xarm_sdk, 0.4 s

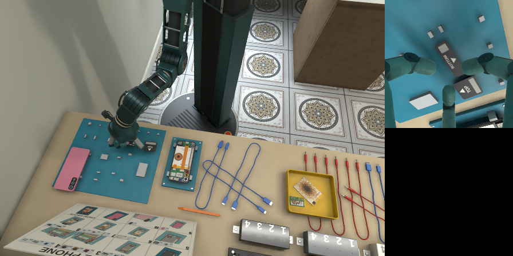R 464 128 31, -1 0 -100, -94 34 1, 37, tips 0 -27 137, 23 13 137, -23 13 136. Base. Camera 546 582 860, -31 -37 -88, -75 67 -1
arm.set_servo_cartesian([463.9, 127.5, 31.1, 179.5, 0.0, -109.6])
arm.set_gripper_position(214)
arm.move_thumb(0.0, -27.1, 136.6)
arm.move_index(23.1, 13.4, 136.7)
arm.move_middle(-23.2, 13.4, 136.3)
base.move(0.0, 0.0, 0.0)

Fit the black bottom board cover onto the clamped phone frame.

arm.set_servo_cartesian([464.1, 126.1, 26.9, 179.6, -0.1, -109.7])
arm.move_thumb(0.0, -27.1, 136.4)
arm.move_index(23.5, 13.0, 136.6)
arm.move_middle(-23.7, 13.2, 136.1)
